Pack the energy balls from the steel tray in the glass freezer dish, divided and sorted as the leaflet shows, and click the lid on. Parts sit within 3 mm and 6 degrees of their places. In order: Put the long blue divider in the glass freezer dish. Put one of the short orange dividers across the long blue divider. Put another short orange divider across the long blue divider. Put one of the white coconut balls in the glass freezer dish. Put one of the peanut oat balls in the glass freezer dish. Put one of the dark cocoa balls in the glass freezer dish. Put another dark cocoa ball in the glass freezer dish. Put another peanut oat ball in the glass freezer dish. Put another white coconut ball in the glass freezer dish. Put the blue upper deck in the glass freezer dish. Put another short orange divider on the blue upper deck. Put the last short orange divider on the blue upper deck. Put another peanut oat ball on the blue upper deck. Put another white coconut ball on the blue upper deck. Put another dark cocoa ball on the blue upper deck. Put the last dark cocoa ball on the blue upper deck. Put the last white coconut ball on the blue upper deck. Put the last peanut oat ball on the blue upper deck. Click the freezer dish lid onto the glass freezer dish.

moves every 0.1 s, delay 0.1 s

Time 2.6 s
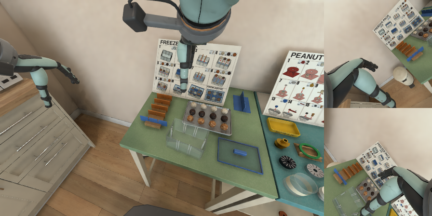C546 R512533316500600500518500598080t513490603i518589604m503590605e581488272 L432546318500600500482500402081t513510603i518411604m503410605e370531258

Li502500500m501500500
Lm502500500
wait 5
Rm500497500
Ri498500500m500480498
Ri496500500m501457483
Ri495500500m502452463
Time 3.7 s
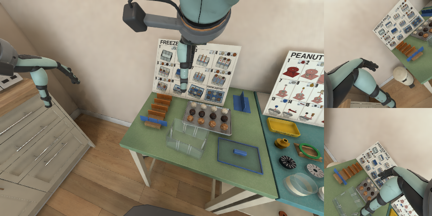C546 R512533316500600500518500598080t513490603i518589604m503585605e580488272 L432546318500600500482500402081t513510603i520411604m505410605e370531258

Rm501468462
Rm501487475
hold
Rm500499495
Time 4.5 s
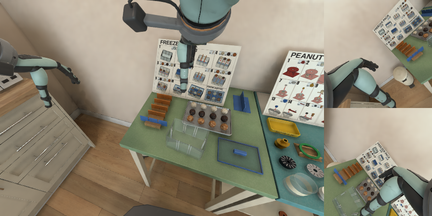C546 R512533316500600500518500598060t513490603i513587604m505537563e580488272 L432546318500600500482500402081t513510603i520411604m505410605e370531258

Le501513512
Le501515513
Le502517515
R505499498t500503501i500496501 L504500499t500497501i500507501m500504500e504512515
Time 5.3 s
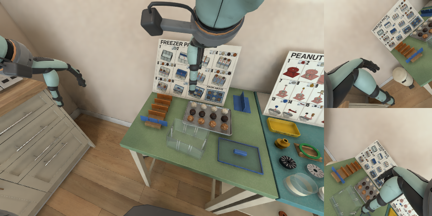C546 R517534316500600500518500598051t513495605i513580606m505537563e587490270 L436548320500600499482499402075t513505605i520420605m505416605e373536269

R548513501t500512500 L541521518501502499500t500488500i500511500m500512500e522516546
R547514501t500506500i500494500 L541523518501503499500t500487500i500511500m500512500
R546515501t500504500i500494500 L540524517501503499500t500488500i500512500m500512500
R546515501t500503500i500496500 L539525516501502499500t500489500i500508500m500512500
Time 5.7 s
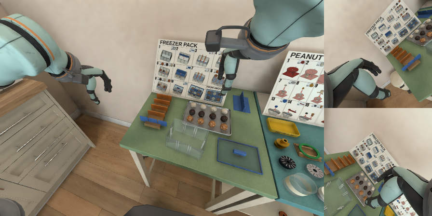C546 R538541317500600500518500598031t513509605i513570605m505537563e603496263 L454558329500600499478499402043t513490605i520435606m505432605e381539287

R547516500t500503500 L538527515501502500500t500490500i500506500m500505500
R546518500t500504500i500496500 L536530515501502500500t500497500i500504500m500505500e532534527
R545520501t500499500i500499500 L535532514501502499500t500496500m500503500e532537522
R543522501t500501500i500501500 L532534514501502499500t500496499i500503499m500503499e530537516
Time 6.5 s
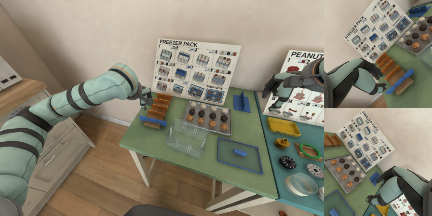C546 R577560319500600500518500598025t513513605i513565605m505537562e625513241 L483586342500600500472500404018t513476604i520446605m505445605e406565306

R526535500 L506531502501501499500t500501501
R519534500 L501520500m500498501
R510526500 L499509500
R503517499 Lt500501500
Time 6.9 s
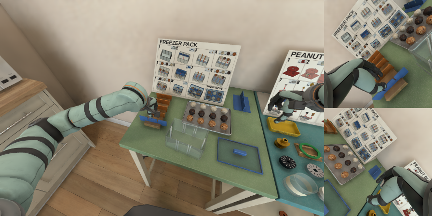C546 R590575319500600500518500598025t513513605i513565605m505537562e628519236 L486600344500600500470500405016t513475605i520446605m505446605e409575304

R500507499
hold
hold
hold
hold
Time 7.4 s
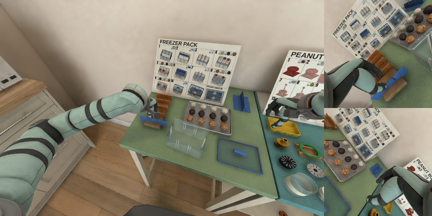C546 R591580320500600500518500598025t513513605i513565605m505537562e629520237 L486601344500600500470500404018t513476605i520446605m505446605e409575304

R499497499 L499498498
R498497499 L498497498
hold
hold
L500501499t500499500m500501500
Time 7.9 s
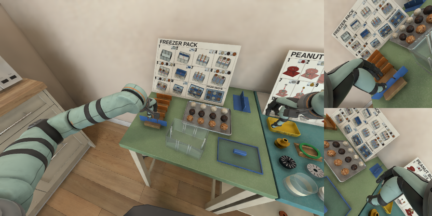C546 R591580320500600500518500598025t513513605i513565605m505537562e629520237 L486600344500600500470500404018t513476605i520446605m505446605e408575304

L499510500t500495500i500504500m500505500
L498519500
L498517499t500495500i500505500m500505500
L499510499t500495500i500505500m500505500
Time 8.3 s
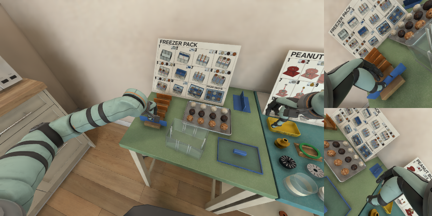C546 R591580320500600500518500598025t513513605i513565605m505537562e629520237 L486605344500600500470500404012t513473605i520448605m505449605e408578302

L500504499t500495500i500505500m500505500
L500500499t500495500i500505500m500505500
Lt500495500i500505500m500505500
Lt500498499i500502500m500501499
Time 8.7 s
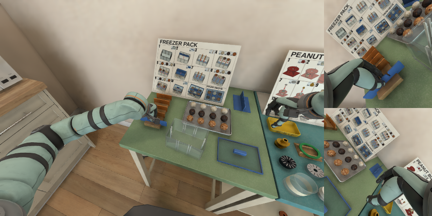C546 R591580320500600500518500598025t513513605i513565605m505537562e629520237 L486608344500600500470500405001t513468605i520454606m505454606e408580301

Lt501484494i498506497m499507496
L499498499t504471484i497513493m499513491
L499492499t506464476i496517490m498518488
L499484499500501500500t506465477
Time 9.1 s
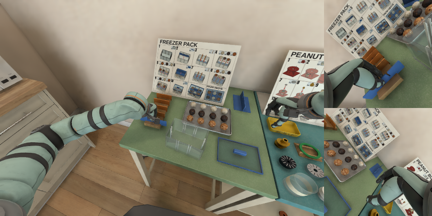C546 R591580320500600500518500598025t513513605i513565605m505537562e629520237 L486608344500600500470500404000t513466604i520455605m504455605e408580301

L500477498i495517491m500518489
L502471497502501501500i495518491
L506463495503502501500t505467479
L511457491503503501500
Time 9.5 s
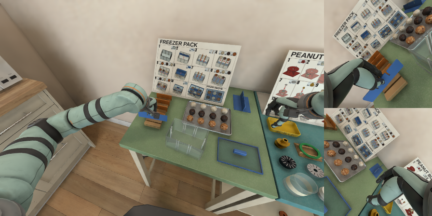C546 R591580320500600500518500598025t513513605i513565605m505537562e629520237 L486599343499600501469501405000t514464603i519454605m505456605e408575304

L519458485503503502500e519475518
L526463479503503502500e526477518
L532473474503503501500
L536483471503504501500
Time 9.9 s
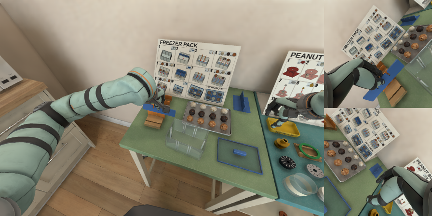C546 R591580320500600500518500598025t513513605i513565605m505537562e629520237 L496581337497600507464506407000t514464604i521455605m505455605e416564311

L538493470503504501500
L538500470503503501500
L535506472503503501500t504467479i494519490e542497506
L531511474502503501500e538503502
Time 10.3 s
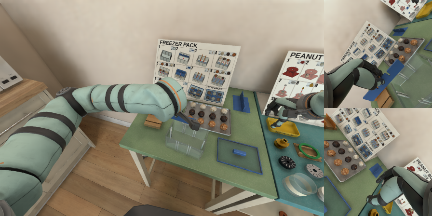C546 R591580320500600500518500598025t513513605i513565605m505537562e629520237 L513580324495599513460510409000t514464604i521455605m505455605e433556318

L522512481501502501500e527507499
L512510488501502500500e516508498
L505506493e506507499
Le502504499
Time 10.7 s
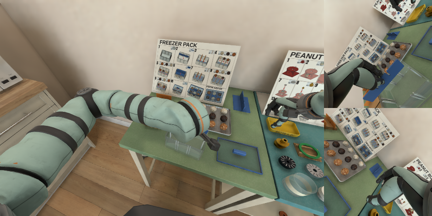C546 R590580320500600500518500598025t513513605i513565605m505537562e628520237 L521585317494599515457511411000t514464604i520455605m505456605e445557318

R499497499
hold
hold
L498500499501504500500
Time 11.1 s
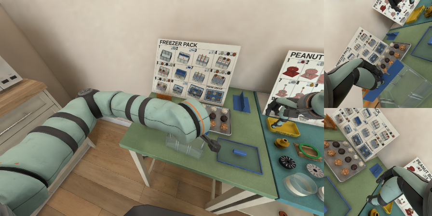C546 R591580320500600500518500598025t513513605i513565605m505537562e629520237 L522585317495599515456511411000t514464604i520455605m505456605e446558318

L498502500502507499500
L498504500501505499500
L498505499
L499505498
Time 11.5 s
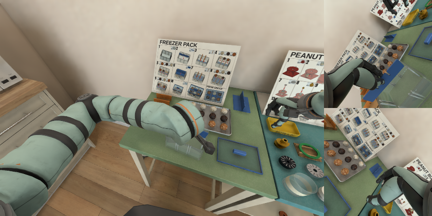C546 R591580320500600500518500598025t513513605i513565605m505537562e629520237 L522587318496599516451512414000t514464604i520455605m505456605e443562317

L500505498
L500504499
L500503499
L499502499499500497500t503468479i495520489
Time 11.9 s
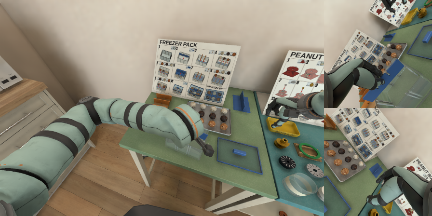C546 R591580320500600500518500598025t513513605i513565605m505537562e629520237 L522590317496599516451512414000t514464604i520455605m505456605e443564316

L498502499498500495500
L497503499497500494500
L496503500497500493500
L497502500498500495500
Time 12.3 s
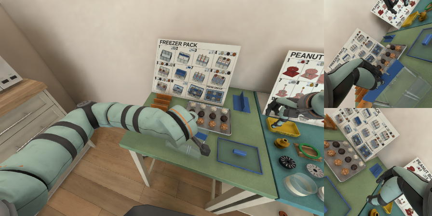C546 R591580320500600500518500598025t513513605i513565605m505537562e629520237 L522591317504599513451513414000t513464603i519455605m505456605e441568315

L498501500
hold
hold
hold
L498509499
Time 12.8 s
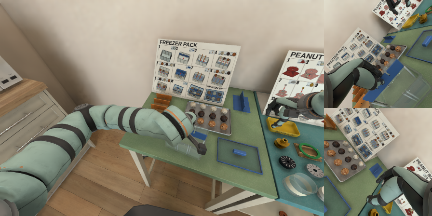C546 R591580320500600500518500598025t513513605i513565605m505537562e629520237 L521592318507599511452513413000t513464603i519455605m505456605e438570314

L498519499
L499522499
L499521499
L499521499
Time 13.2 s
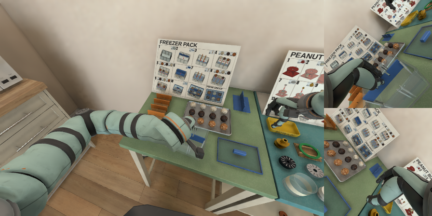C546 R591580320500600500518500598025t513513605i513565605m505537562e629520237 L521599318507599511452513413000t513464603i519455605m505456605e437575312

L499521499
L498514499
L498507499
L499502499
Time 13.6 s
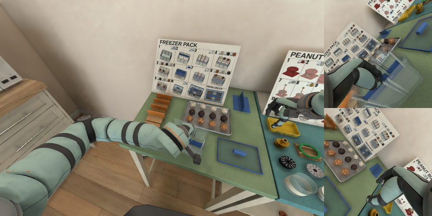C546 R591580320500600500518500598025t513513605i513565605m505537562e629520237 L521608318506599511452513413000t513464603i519455605m505456605e435580310

Lt504468480m498518488
hold
hold
Lt501483492i498511495m499510494
Lt499500500i500501500m499500500
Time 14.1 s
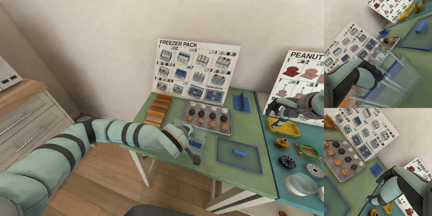C546 R591580320500600500518500598025t513513605i513565605m505537562e629520237 L521609318507599512452513413000t513464603i519455605m506456605e435581309

Lt500501500i500499500m500499500
Lt500501500i500498500m500498500
Lt500501499i500498499m500498499
Lt500502500i500497500m500498500
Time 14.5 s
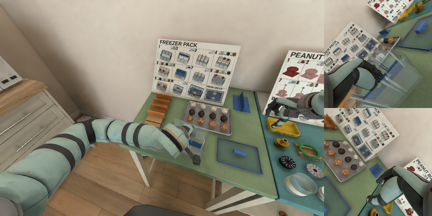C546 R591580320500600500518500598025t513513605i513565605m505537562e629520237 L521609318507599512452513413002t513467604i519452605m506453605e435581309

Lt500509500i500492500m499492500
Li500493500m500493500
Li500496500
hold
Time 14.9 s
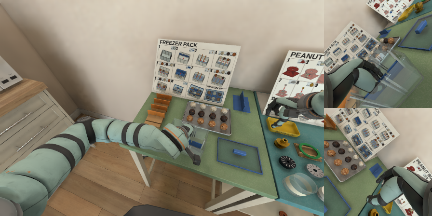C546 R591580320500600500518500598025t513513605i513565605m505537562e629520237 L521609318507599512452513413015t513473604i519446605m505447605e435581309

Li501500500
Lt499502501
L498497498t499503501
hold
L499491499
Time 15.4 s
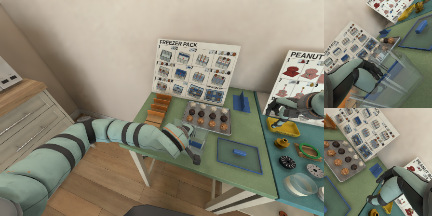C546 R591580319500600500518500598025t513513605i513565605m505537562e629520236 L521609318506599511452513413017t513475604i520445605m505446605e435580309

L499480498
L499470498
L499463499t500499500
L495465504
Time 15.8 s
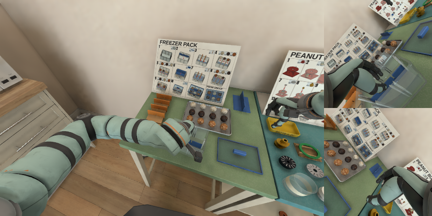C546 R591580319500600500518500598025t513513605i513565605m505537562e629520237 L521603317507599511452513413019t512477605i520445605m505446605e436577311

L487474513499498501500
L477484523497496501500
L468493532497495501500
L464501536497495501500
